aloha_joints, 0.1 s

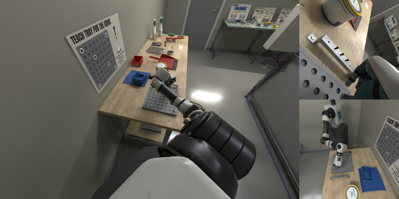R joints 9 41 90 -2 -94 49, 382 -590 979, -29 -19 -94, 49 -87 3, 6, tips 15 32 125, 16 62 125, 6 44 74, -10 40 66, -21 39 59. Torso joints 444. Base. Head -43 50. Camera 47 -58 1542, 47 -43 -77, -68 -74 0
[0.162, 0.724, 1.578, -0.027, -1.632, 0.858, 0.06, 0.015, 0.032, 0.125, 0.016, 0.062, 0.125, 0.006, 0.044, 0.074, -0.010, 0.040, 0.066, -0.021, 0.039, 0.059, 0.444, 0.000, 0.000, 0.000, -0.744, 0.875]

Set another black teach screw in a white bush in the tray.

[0.248, 0.756, 1.417, 0.031, -1.463, 0.712, 0.06, 0.015, 0.032, 0.125, 0.015, 0.063, 0.126, 0.006, 0.044, 0.074, -0.010, 0.040, 0.066, -0.021, 0.039, 0.059, 0.444, 0.000, 0.000, 0.000, -0.743, 0.874]
